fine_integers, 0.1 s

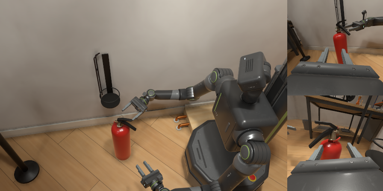R 618 -255 391, 76 64 -7, 64 -73 25, 80. L 570 82 354, 48 -88 0, -85 -46 -26, 42. Camera 646 694 1697, -8 -64 -76, -99 11 1
61813,-25507,39052,-18686,-9594,-19039,8020,57014,8225,35423,14965,-11764,17462,4240

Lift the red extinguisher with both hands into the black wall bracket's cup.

61744,-25490,39671,-18684,-9598,-19044,8020,57054,8204,36056,14941,-11759,17460,4240
